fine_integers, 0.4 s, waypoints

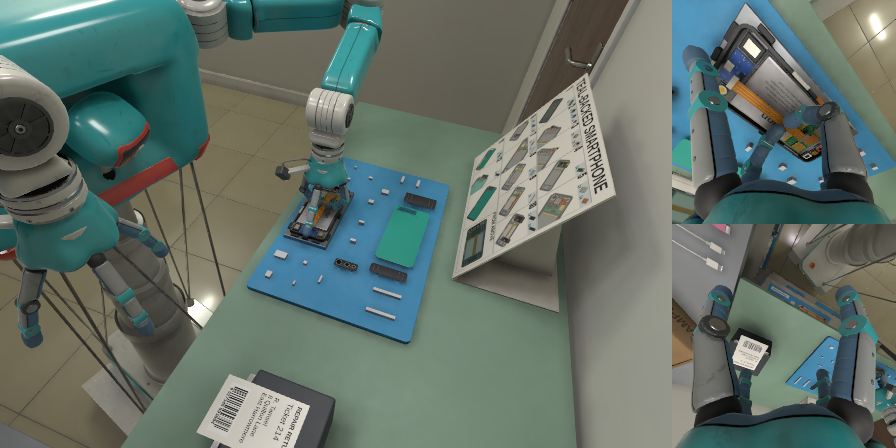R 356 -150 223, 0 0 -100, 0 100 0, 126, tips 0 -73 123, 72 0 123, 0 72 123, -72 0 123. L 341 276 35, 1 -4 -100, -96 -28 0, 4, tips 0 8 111, 89 0 115, 0 -9 112, -90 0 113. Camera 692 -221 592, -38 60 -70, 81 59 6
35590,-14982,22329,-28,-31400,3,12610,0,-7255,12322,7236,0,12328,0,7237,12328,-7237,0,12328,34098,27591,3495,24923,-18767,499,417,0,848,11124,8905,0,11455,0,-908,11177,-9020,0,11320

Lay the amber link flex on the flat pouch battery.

35571,-14984,22332,-28,-31399,4,12610,0,-7253,12323,7235,0,12329,0,7235,12329,-7235,0,12329,34077,27641,2940,24862,-18720,422,0,0,680,11018,9285,0,11068,0,-640,11024,-8988,0,11344
